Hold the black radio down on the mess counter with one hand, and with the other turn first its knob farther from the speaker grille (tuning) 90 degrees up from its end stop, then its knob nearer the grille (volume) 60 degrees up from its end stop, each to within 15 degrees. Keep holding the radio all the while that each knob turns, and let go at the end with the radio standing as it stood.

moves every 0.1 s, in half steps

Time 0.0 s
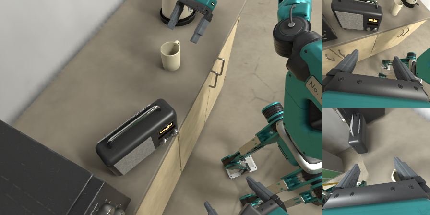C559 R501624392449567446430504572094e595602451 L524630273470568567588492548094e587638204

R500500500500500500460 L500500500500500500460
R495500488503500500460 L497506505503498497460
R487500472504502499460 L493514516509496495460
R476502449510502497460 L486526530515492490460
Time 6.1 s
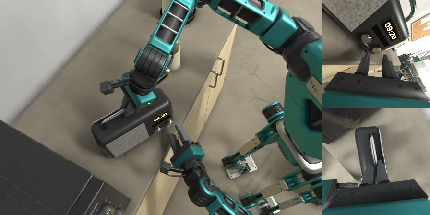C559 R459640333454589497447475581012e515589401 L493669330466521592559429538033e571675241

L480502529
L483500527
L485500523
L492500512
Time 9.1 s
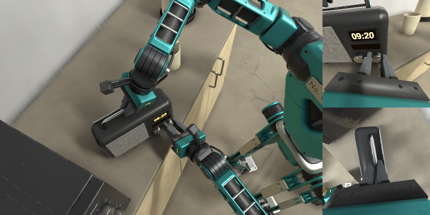C559 R459640333454589497447475581012e515589401 L488669336440529575580530552026e567671241

L499500498480500532500
L499500498480500532500
L499500498481500531500
L499500498481500531500
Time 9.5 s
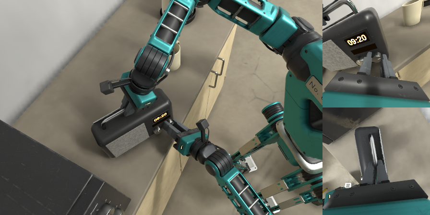C559 R459640333454589497447475581012e515589401 L488669336434525571570556545026e569673242

L499500498483500527500
L499500498487498519500
L499500498493498511500
L499500498498500504500
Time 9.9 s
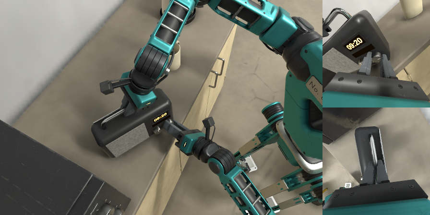C559 R459640333454589497447475581012e515589401 L488669336430522568560570539026e570674242

hold
hold
L499500498500500500510
L499500498500500500507
hold
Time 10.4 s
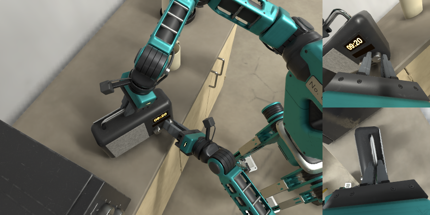C559 R459640333454589497447475581012e515589401 L488669336430522568559571538033e570674242

hold
L502502499
L508502488
L514502476502500499500
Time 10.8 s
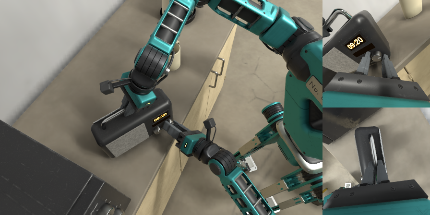C559 R459640333454589497447475581012e515589401 L489669335430522568559571538033e571674241

L510502474507500489500
L501502479515500477500
L493500485518500472500e489476480
L490502490520500468500
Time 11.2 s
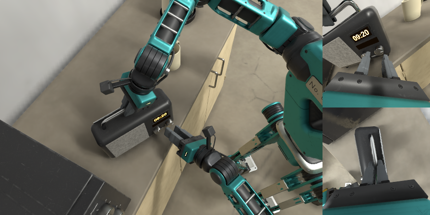C559 R459640333454589497447475581012e515589401 L489669330433525570568558545033e572671236

L486502493520500468500
L488502495520500468500
L488502495520500468500
L489500493520500468500
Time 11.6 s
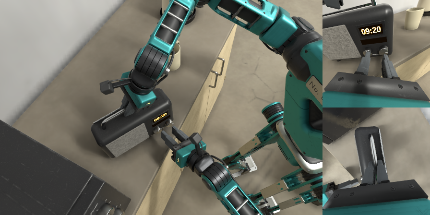C559 R459640333454589497447475581012e515589401 L487670328440529574579531552033e569667234

L488500492520500468500
L486500493520500468500
L488500495520500468500
L488500495520500468500
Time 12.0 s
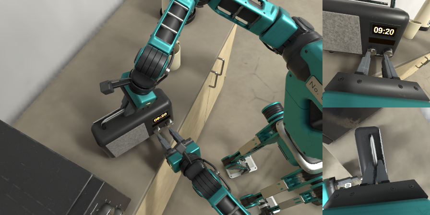C559 R459640333454589497447475581012e515589401 L484669327447531579584502555033e567664234

L489500493520500468500
L488500495519500469500
L485502504513500479500
L483502517508500488500
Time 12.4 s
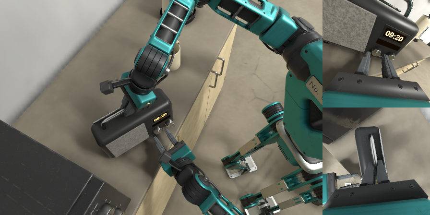C559 R459640333454589497447475581012e515589401 L482669325453530583582479554033e565664236

L482500522505500493500
L484500521
L492500512
L498500504
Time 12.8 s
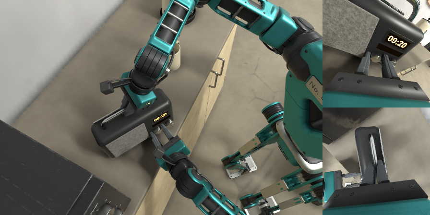C559 R459640333454589497447475581012e515589401 L479669330455529584581474553033e562664240

hold
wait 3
L497502500
hold
hold
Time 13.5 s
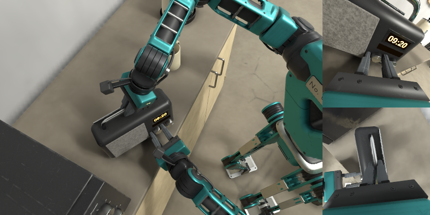C559 R459640333454589497447475581012e515589401 L479669330455529584581474553033e562664240

hold
L498500501500500500466
hold
hold
hold
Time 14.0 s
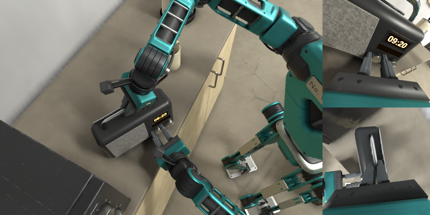C559 R459640333454589497447475581012e515589401 L479669330455529584581474553027e562664240

hold
hold
L499502498497500503500
L499502498494500508500
L497502500490500516500
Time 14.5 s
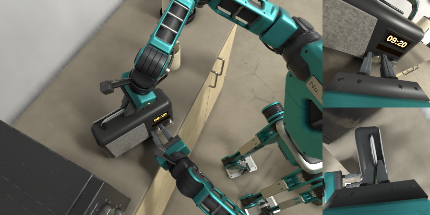C559 R459640333454589497447475581012e515589401 L479669330454530584582477553027e562664240

L497502500485500523500
L497502500483500527500
L497502500482500528500
L497502500480500529500
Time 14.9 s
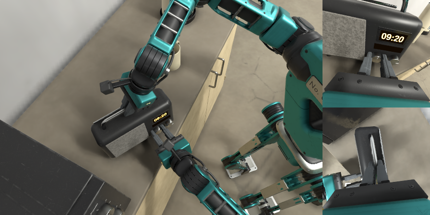C559 R459640333454589497447475581012e515589401 L478669330447531579584504555027e562663239

L497502500480500529500
L497502500480500529500
L496502498482500528500
L496502498482500528500
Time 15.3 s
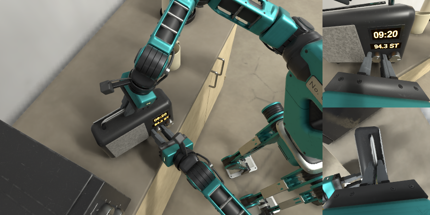C559 R459640333454589497447475581012e515589401 L478669330440529575580530552027e563663238

L496502498480500529500
L496500498480500529500
L496500498482500528500
L496500498483500530500
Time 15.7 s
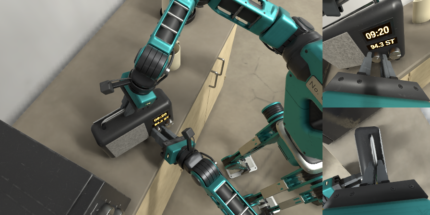C559 R459640333454589497447475581012e515589401 L478669330434526571571554546027e564665238

L496500498483500530500
L496500498485500526500
L496500498488498517500
L497502500493498511500
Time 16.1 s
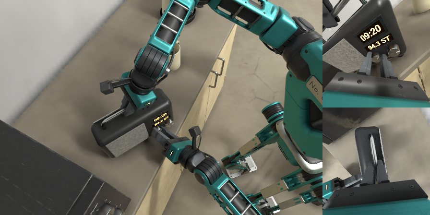C559 R459640333454589497447475581012e515589401 L478669330430522568560570539026e566668239

hold
hold
L497502500500498500510
L497502500500498500508
hold
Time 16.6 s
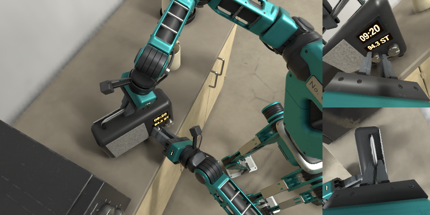C559 R459640333454589497447476581012e515589401 L478669330430522568559571538031e566668239

hold
L499500498
L505500491e503492485
L513500479e510492474
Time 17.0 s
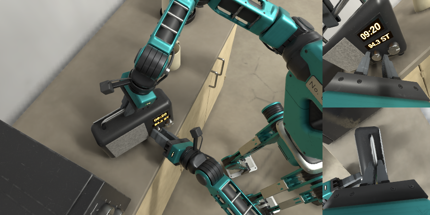C559 R459640333454589497447476581012e515589401 L478669329429522567559571539034e566668238

L520498468e520496465
L527496457500500500525e528494459
L534488446e535486445
L537484441e538480440
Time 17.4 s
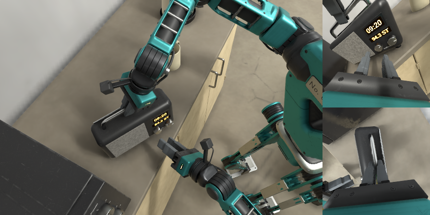C559 R459640333454589497447476581012e515589401 L486667317429521567559571539039e572666228

L530486452e531480453
L519490469e521484469
L507496486e510492487
R498510504 L500500497e502498496
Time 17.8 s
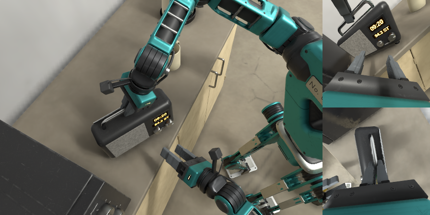C559 R459640333454589497447476581012e515589401 L489665312429521567559571539059e578663221

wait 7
R500506503
R500502503500500500518
hold
L501500502
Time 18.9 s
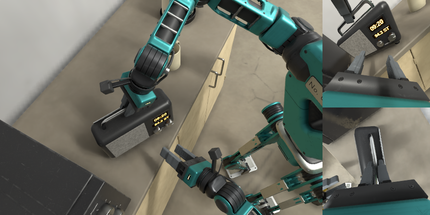C559 R459640333454589497447476581021e516589401 L489666312429521567559571539059e578663221

hold
L500500500
hold
R500498500
R507486499
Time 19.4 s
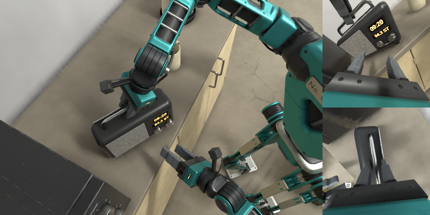C559 R459639333454589497447476581030e516589401 L489666312429521567559571539059e578663221

R516470500
R524454501
R529440504500500500540
R538426502e516476507
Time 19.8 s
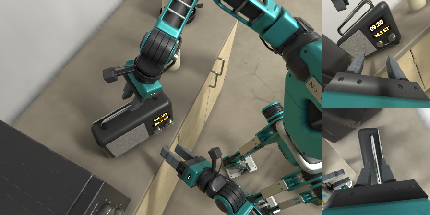C559 R464630334454589496447476581030e519585403 L489666312429521567559571539059e578663221

R541420503
R534436503
R523458502
R510480500
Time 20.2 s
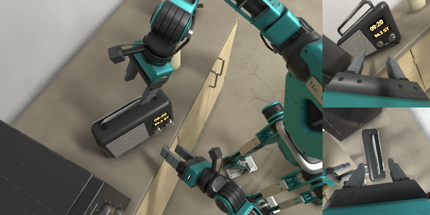C559 R471616334454589496447476581069e522580404 L489666312429521567559571539059e578663221

hold
hold
hold
hold
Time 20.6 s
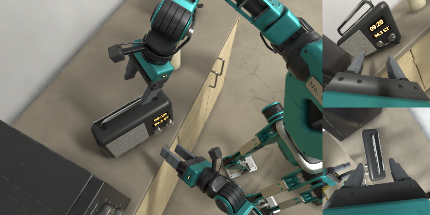C559 R471615334454589496447476581070e522579404 L489666312429521567559571539059e578663221

hold
hold
hold
hold
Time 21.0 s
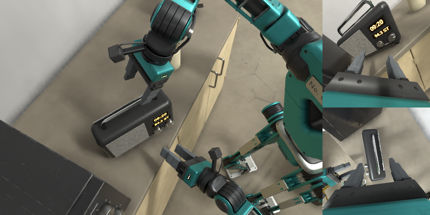C559 R471615334454589496447476581070e522579404 L489666312429521567559571539059e578663221

done
